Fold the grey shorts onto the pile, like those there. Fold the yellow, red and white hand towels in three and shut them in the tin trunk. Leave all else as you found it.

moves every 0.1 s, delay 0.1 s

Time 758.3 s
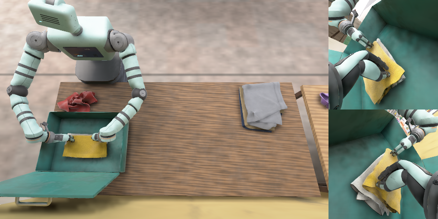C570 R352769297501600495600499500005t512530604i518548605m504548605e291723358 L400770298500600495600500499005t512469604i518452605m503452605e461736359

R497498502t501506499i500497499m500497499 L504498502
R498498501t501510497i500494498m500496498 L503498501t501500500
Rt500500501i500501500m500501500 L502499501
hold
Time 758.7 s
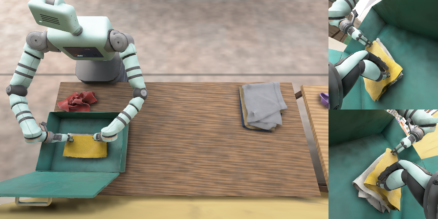C570 R351769297501600495600499500000t513535603i518545604m504545604e290723359 L402770298500600495600500499005t512469604i518452605m503452605e461736360

Ri500503501
Rt500498500
hold
hold
R500490501 L501489501499500499500
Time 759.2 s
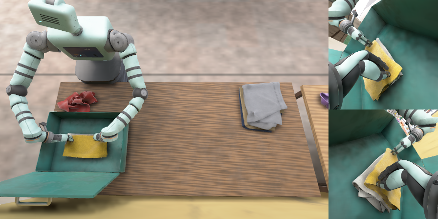C570 R351769297501600495600499500004t513531604i518548605m504548605e290723359 L402770298500600495600500499005t513469604i518452605m503452605e462736360

R500482500499501501500 L501479499
R501479499497500501500 L500477498497500500500
R502479499496500500500 L498477498495500500500
R503480498495500500500 L496478497495500500500
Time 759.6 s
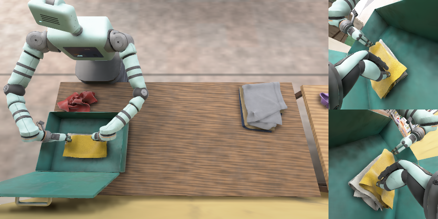C570 R351762296500600492600500499004t513531604i518548605m504548605e289719358 L402762297501600491600499499005t513469604i518452605m503452605e463733358

R505480497495500500500 L494479494495500500500
R506480497494500500500 L492479493495500500500
R506481497495500500500e502490497 L491481493495500500500
R504487498497500500500 L494488496496500501500
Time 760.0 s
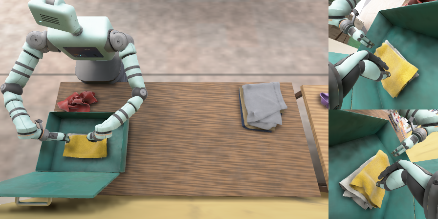C570 R354754294499599484600500499004t513531604i518548605m504548605e288715358 L398753294501599484600499499005t513469604i518452605m503452605e461729356

L498495499
L500498501
hold
R500497502t500497500i500503500m500503500 L500497502t500503500i500497500m500497500
R500487504498500500500t500491500i500509500m500509500 L502487504499500500500t500509500i500491500m500491500
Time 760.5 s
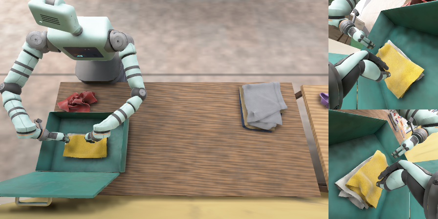C570 R354753293499598483600500499004t513531604i518548605m504548605e288715357 L398752293500598482600500499005t513469604i518452605m503452605e461728356

R500476507497500499500t500486500i500514500m500514500 L503475507497500500500t500514500i500486500m500486500
R500467513496500499500t500486500i500513500m500514500 L504467512496500500500t500514500i500486500m500487500
R500463517495500500500m500509500 L505465517496500500500m500491500
R500468520i500504500 L506468520497500500500
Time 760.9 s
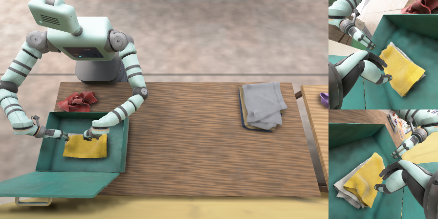C570 R354742297500597478600500499031t512518604i518562605m503562605e283709359 L399742296500597477600500499032t513483604i518438605m503439605e466724356

R500474523498499500500 L506474523
R499479528500499500500 L505479527
R498482532502500500500 L504482532502500500500
R498486535503500499500 L504485536503500500500
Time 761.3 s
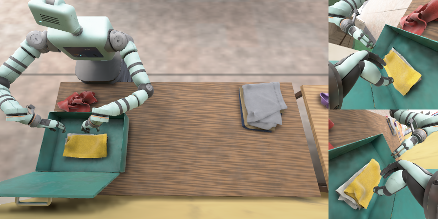C570 R354731308500597475600500499037t512514604i518564605m503564605e276703363 L401731307500597475600500500038t513486604i518436605m503436605e474719359

R498489536503500499500 L503489536503500500500
R498493531503500500500 L503494530e511500507
R498497524 L502497523502500500500
R499499513 L501498513
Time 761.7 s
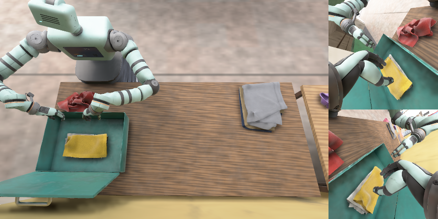C570 R353727322500598478600500499037t512514604i518564605m503564605e270700368 L403728321500598478600500500038t513486604i518436605m503436605e480718362

hold
L500499501
hold
hold
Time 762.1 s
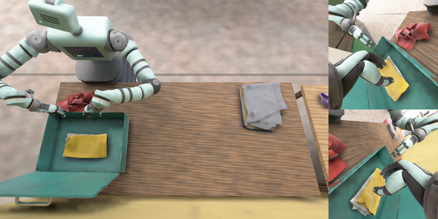C570 R353728323500598479600500499037t512514604i518564605m503564605e270700369 L403728323501598479600499500038t513486604i518436605m503436605e481718362

B499499500
B498498500
B496496500
B495495500
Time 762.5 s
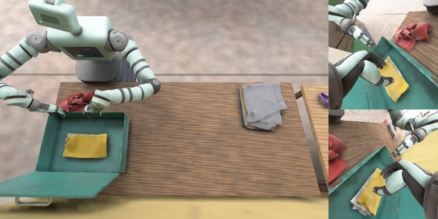C570 R352728324500598479600500499037t512514604i518564605m503564605e269700370 L403728324500598479600499500038t513486604i518436605m503436605e480718363

B494494500
B493494500
B493493500
B494494500
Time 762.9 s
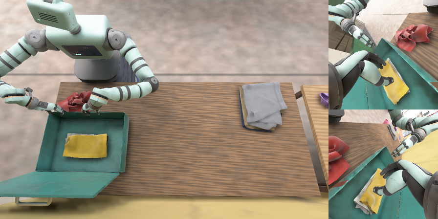C570 R350728327500598479600500499037t512514604i518564605m503564605e266700373 L400728327501598479600499500038t513486604i518436605m503436605e477718366

R500499501 B494495500
B495495500
B497496500
hold
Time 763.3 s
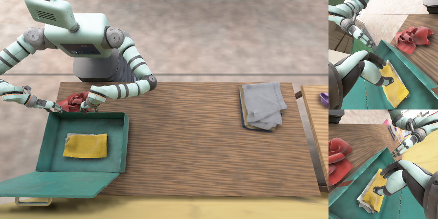C570 R347728329500598479600500499037t512514604i518564605m503564605e264700375 L397727329501598479600499500038t513486604i518436605m503436605e475718368

hold
hold
hold
hold
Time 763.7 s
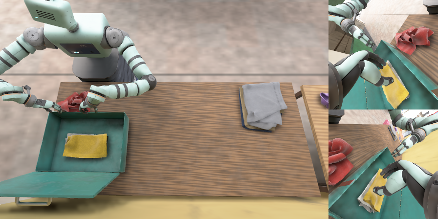C570 R347728329500598479600500499037t512514604i518564605m503564605e264700375 L397728329500598479600499500038t513486604i518436605m503436605e475718368

hold
hold
hold
hold
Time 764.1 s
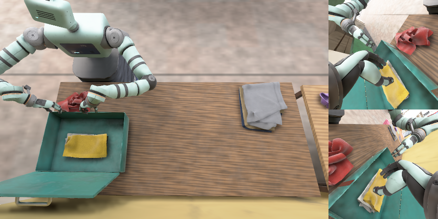C570 R347728329500598479600500499037t512514604i518564605m503564605e264700375 L397728329501598479600499500038t513486604i518436605m503436605e475718368

hold
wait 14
B495500500
B482500500
B467500500
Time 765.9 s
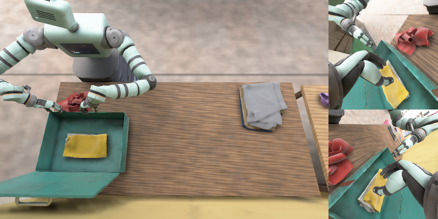C570 R347729331500598480600500499037t512514604i518564605m503564605e264700378 L397729330501598480600499500038t513486604i518436605m503436605e475718372

B456500500
B451500500
B453500500
B463500500
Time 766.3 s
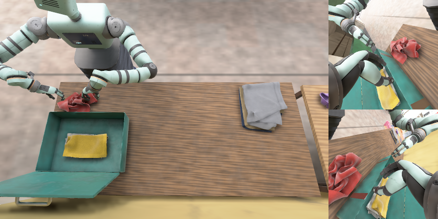C570 R347727355500598478600500499037t512514604i518564605m503564605e264700398 L397726354501598478600499500038t513486604i518436605m503436605e476717392

B478500500
B493497500
B500485500
B501469501
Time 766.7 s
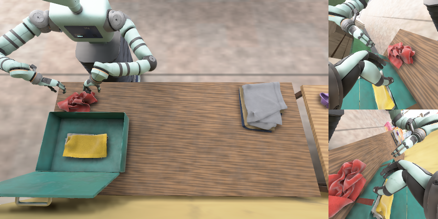C570 R346728358500598479600500499037t512514604i518564605m503564605e262701403 L397728357500598479600500500038t513486604i518436605m503436605e473718397

B501457501
B500453500
B499458499
B500470500
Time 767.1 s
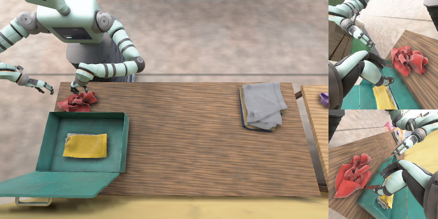C570 R324728359501598479600499499037t512514604i518564605m503564605e243700404 L374727359501598479600499500038t513486604i518436605m503436605e454718398

B500486500
hold
hold
hold
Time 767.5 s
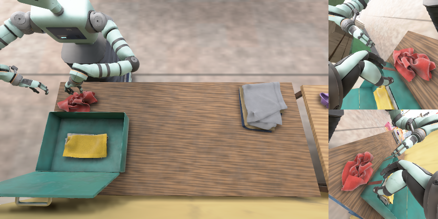C570 R324728358500598479600500499037t512514604i518564605m503564605e240700403 L374728358500598479600500500038t513486604i518436605m503436605e451718398

hold
hold
hold
hold
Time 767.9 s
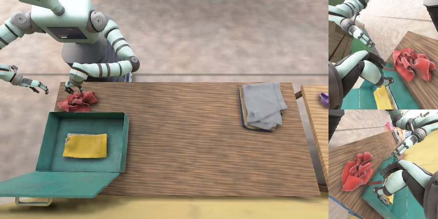C570 R322728359500598479600499499037t512514604i518564605m503564605e239700404 L372727358501598479600499500038t513486604i518436605m503436605e451718398

hold
hold
R501503502500502500500t500498500i500502500m500502500 L497504498499499500500
R502509502501504499500t500492500i500508500m500508500 L494511495498499500500
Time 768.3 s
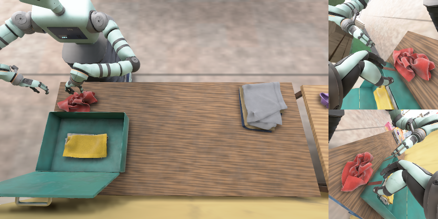C570 R323728359500598479600500498037t512514604i518564605m503564605e239701404 L372728358501598479600499500038t513486604i518436605m503436605e450718398

R503514501501505499500 L493517492497499501500
R505517502501506499500 L492520490496498501500
R506518503501507499500 L491521491496497501500
R505518503501507499500 L491522493496497501500
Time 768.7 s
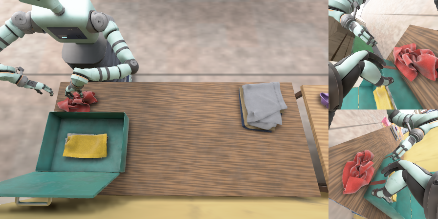C570 R325736359500598481599498489052t512507604i518571605m503572605e239704404 L368737353500597474600501503038t513486604i518436605m503436605e447726398

R504519504501507499500 L492523494496498501500
R504520504501507499500 L492522494496498501500
R504521504501506499500 L492523495
R504521504501505500500 L492524496499499500500e489521504
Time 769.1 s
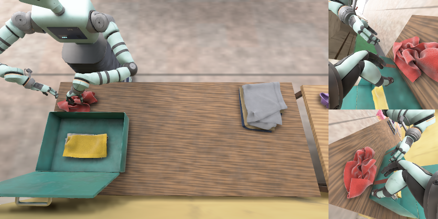C570 R326746360499599483598497479053t512507604i518572605m503572605e239709404 L365748350500595470600502506038t513486604i518436605m503436605e444734400

R504521505501505500500 L492523496499499500500
R504521506501505500500 L493523497
R504521506501504501500 L494522498
R504519505501503501500 L494520499500499501500
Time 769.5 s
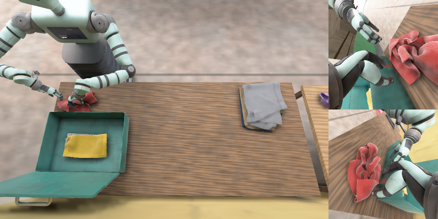C570 R328756362498599485596498472053t512507604i518572605m503572605e240714404 L362759348500595469600502507038t513486604i518436605m503436605e440741401

R503515505501503501500 L496516500
R502510504501503501500 L497511500
R501505503 L498505501
hold
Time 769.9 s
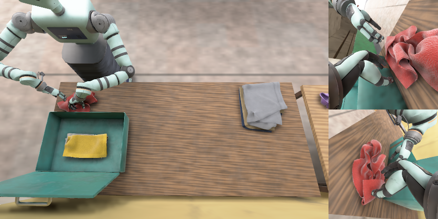C570 R329761364496599487595500468053t512507604i518572605m503572605e241717404 L360765348500595469600503507038t513486604i518436605m503436605e438745403

R500499501 L500499501
hold
hold
L501500500499499500500
L501502499498499500500
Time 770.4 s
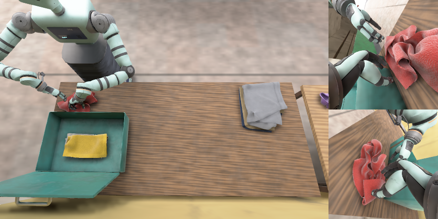C570 R329761364496599487595500468053t512507604i518572605m503572605e241718404 L360766347500595469600503508038t513486604i518436605m503436605e438745403

L501503499498499500500
L501504500499498501500
L501504500499498501500
L501504499498499500500
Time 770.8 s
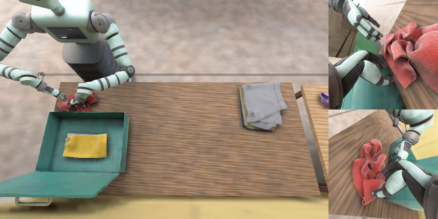C570 R329761364496599487595500468053t512507604i518572605m503572605e241718404 L360768347500594467599504510038t513486604i518436605m503436605e438747405

L501503499498499500500
L501503500498499501500
L501504500498499501500
L501504500498498500500
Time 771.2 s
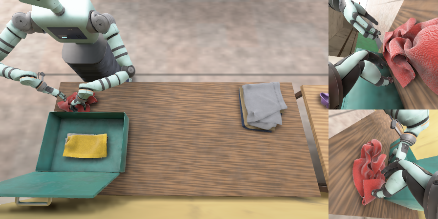C570 R329761364496599487595500468053t512507604i518572605m503572605e241718404 L361770346499593464599505511038t513486604i518436605m503436605e438749406

L500504500
L500504500499499501500
L500504500499499501500
L501504501499499500500
